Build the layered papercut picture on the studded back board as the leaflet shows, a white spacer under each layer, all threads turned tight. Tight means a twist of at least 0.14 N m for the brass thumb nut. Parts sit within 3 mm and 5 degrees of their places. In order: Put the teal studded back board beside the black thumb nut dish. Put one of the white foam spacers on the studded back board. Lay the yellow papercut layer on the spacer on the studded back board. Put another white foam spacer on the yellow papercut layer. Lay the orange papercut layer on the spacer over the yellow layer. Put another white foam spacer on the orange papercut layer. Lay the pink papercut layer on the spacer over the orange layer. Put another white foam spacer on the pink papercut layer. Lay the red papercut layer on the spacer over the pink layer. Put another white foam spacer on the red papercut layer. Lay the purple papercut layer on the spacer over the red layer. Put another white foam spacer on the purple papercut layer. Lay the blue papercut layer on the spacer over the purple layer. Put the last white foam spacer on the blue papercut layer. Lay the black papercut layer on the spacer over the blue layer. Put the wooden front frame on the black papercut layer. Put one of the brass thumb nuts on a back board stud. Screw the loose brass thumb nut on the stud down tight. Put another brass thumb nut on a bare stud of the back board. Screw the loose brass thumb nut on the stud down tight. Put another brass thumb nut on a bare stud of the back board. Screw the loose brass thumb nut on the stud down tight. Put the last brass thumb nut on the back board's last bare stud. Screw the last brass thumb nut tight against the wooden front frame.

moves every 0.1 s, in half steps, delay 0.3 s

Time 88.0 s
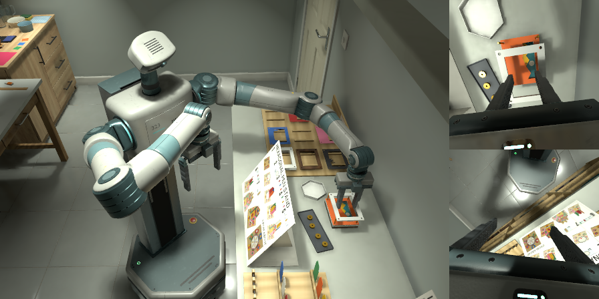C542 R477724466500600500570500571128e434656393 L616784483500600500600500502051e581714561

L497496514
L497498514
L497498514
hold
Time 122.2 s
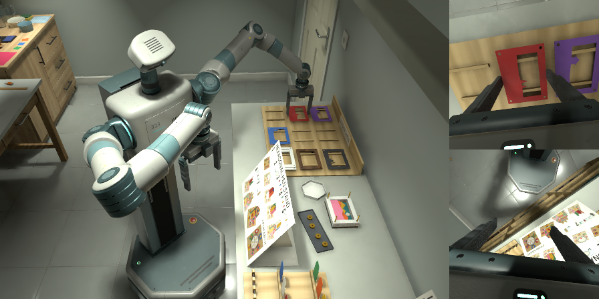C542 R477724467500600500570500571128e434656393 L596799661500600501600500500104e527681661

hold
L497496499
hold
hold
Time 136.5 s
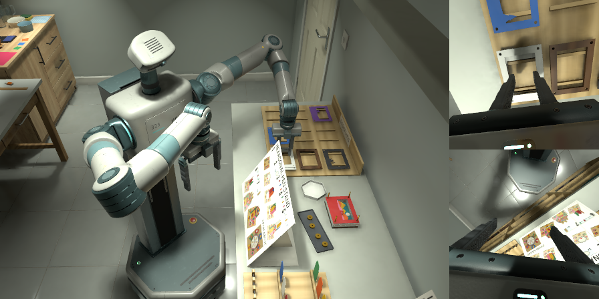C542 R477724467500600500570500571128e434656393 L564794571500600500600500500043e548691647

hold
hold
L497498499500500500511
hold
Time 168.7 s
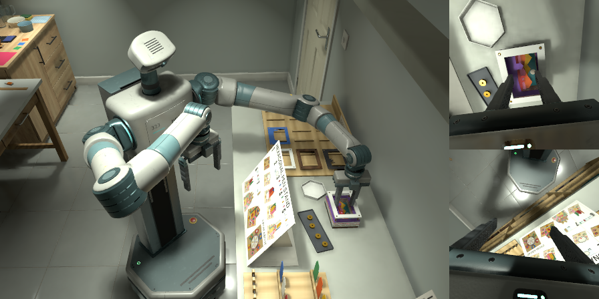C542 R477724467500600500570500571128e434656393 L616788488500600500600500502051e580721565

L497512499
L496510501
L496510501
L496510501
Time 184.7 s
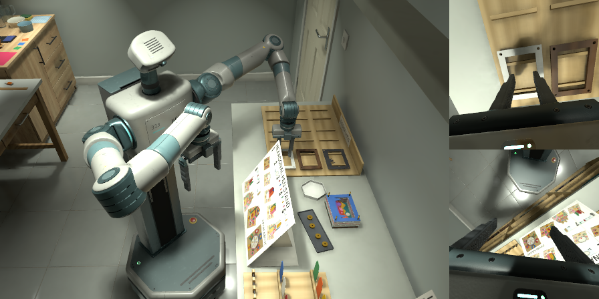C542 R477724466500600500571500571128e434656393 L565795571499600500600501500043e549691646

L496508498
L495518496501500497500
L495522496
L496522498
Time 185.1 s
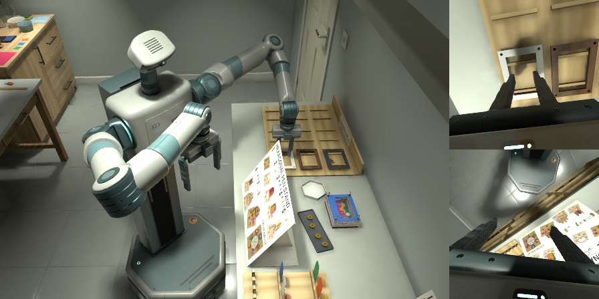C542 R477724467500600500570500571128e434656393 L564796571499600500600501500043e549691646

hold
L497506499500500500500
hold
L496498501500500500511
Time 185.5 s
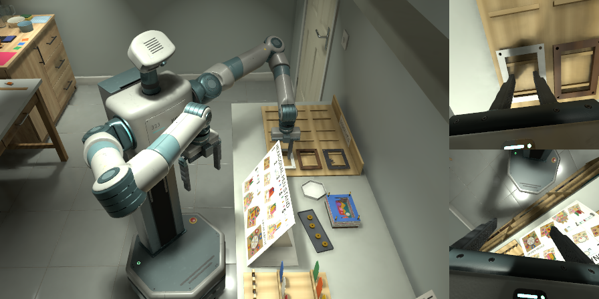C542 R477724467500600500570500571128e434656393 L564800570500600500600500500043e550693644

hold
hold
hold
L497492499
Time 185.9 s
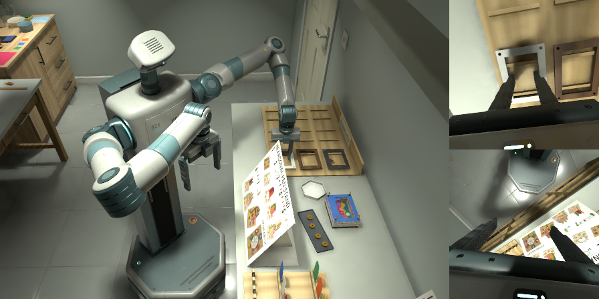C542 R477724467500600500570500571128e434656393 L564800570500600500600500500052e550693644

L499480498
L499466498
L498456501
L498458501
L498470501e493498507
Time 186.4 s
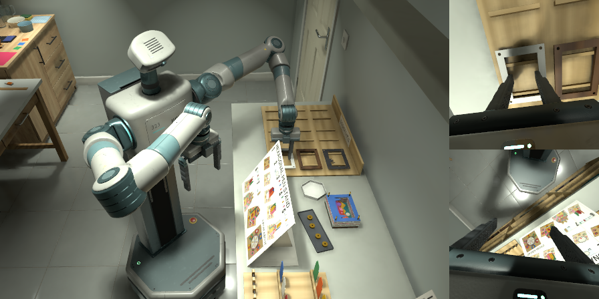C542 R477724467500600500570500571128e434656393 L564798570500600500600500500051e550692645

hold
hold
hold
hold
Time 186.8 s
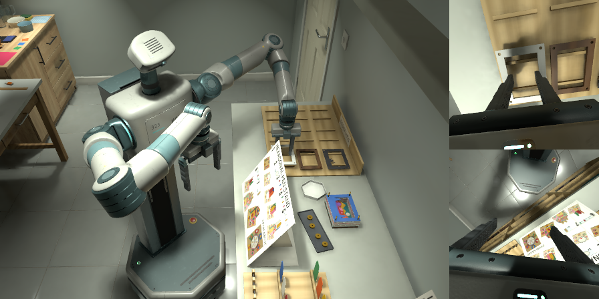C542 R476724467500600500570500571128e434656393 L564793570500600500600500500051e548690646

L506488484
L517478465
L535466434
L551460409
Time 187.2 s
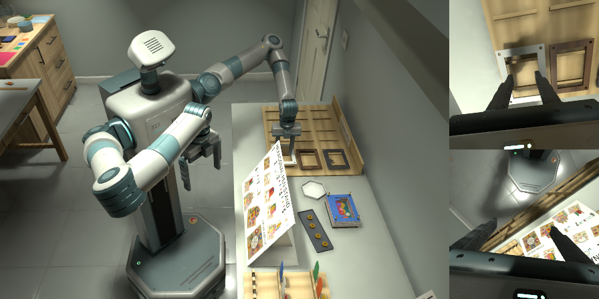C542 R477724467500600500570500571128e434656393 L564792570500600500600500500051e548691646

L561464393
L565470383500498500500
L567480380
L567486380
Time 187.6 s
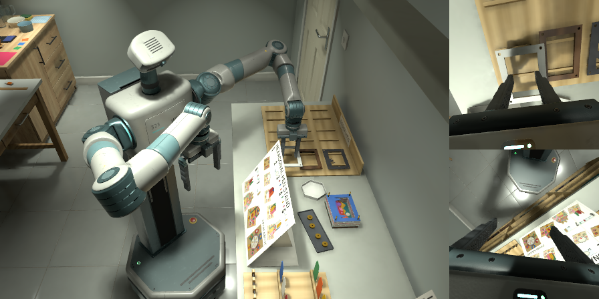C542 R477724467500600500570500571128e434656393 L572787557500600500600500500051e556699638

L567490380e564556382
L569492378
L569492378
L569492378
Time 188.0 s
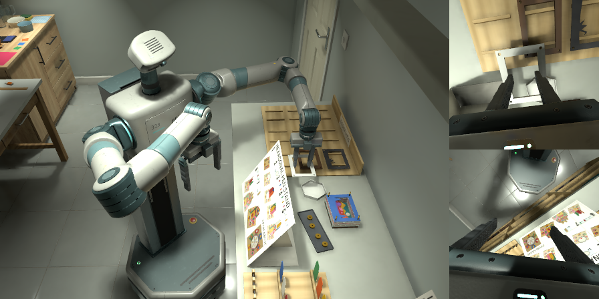C542 R477724467500600500570500571128e434656393 L584784537499600500600501501051e568711620

L569494378
L569494378
L569494378
L569494378499498498500
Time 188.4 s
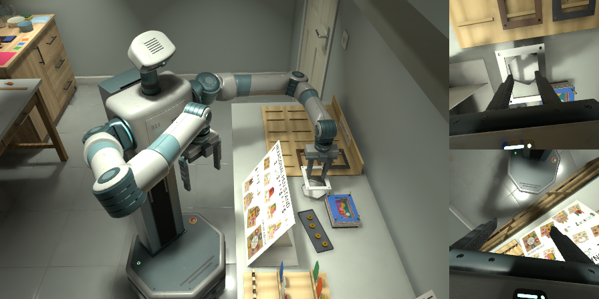C542 R477724466500600500570500571128e434656393 L594783520499600500600501501051e574716605

L568498381
L564502386
L554506407
L540508430e498496410
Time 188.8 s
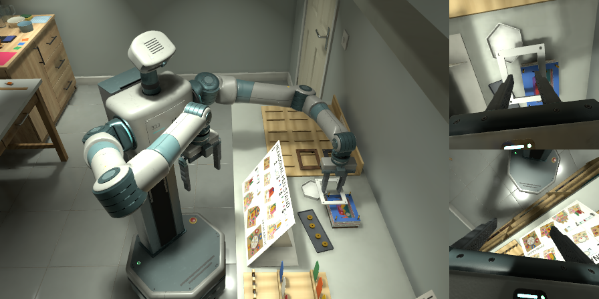C542 R477724466500600500570500571128e434656393 L607783497498600500600502502051e579720576

L524506460
hold
hold
hold
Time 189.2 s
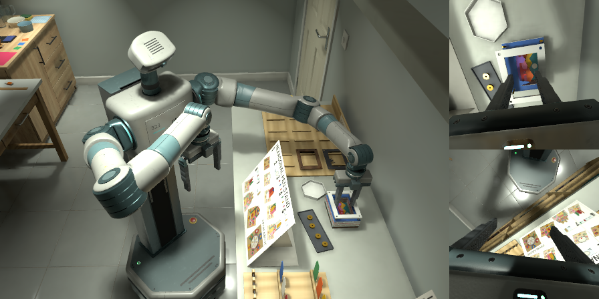C542 R477724466500600500570500571128e434656393 L615784484498600500600502502051e580720562

hold
L497498499
L497498502
L496496508
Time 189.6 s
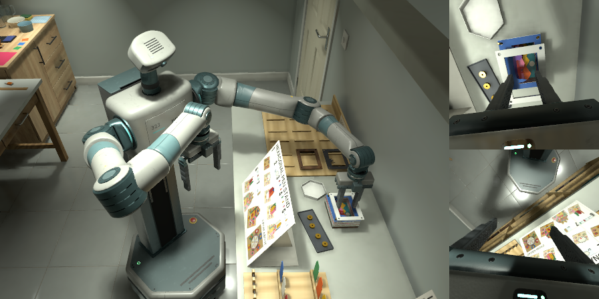C542 R477724467500600500570500571128e434656393 L616785483499600500600501502051e580720560

L496496512
L495496515502502499500
L495498515
L495498515
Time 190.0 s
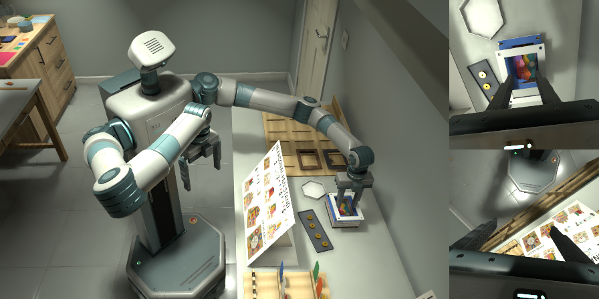C542 R477724466500600500570500571128e434656393 L616785483500600500600500502051e580720560

L497500514500500500500
L497498514
L496500512
L496500512
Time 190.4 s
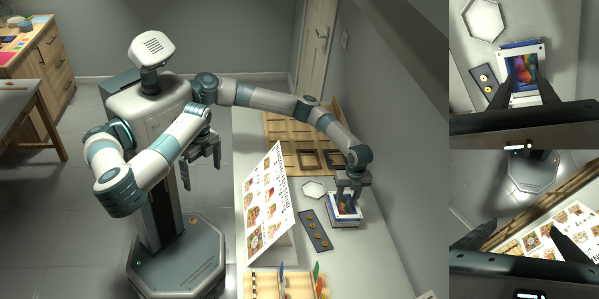C542 R477724467500600500570500571128e434656393 L615785486500600501600500501051e580720562

hold
L497500507
L497502502
L497506502
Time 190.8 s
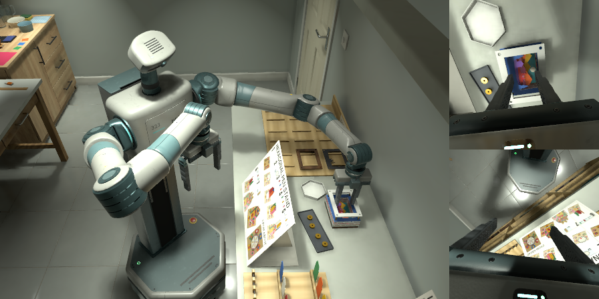C542 R477724467500600500570500571128e434656393 L615785488500600500600500501051e580720565

L498508501
L498510501
L497510499
L497510499
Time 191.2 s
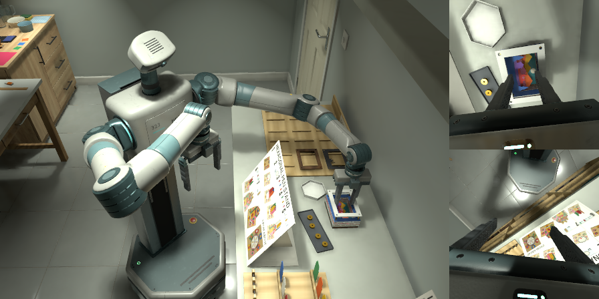C542 R477724467500600500570500571128e434656393 L615786488500600500600500501051e580721565

L497510499
L497510499
L496510501
L496510501
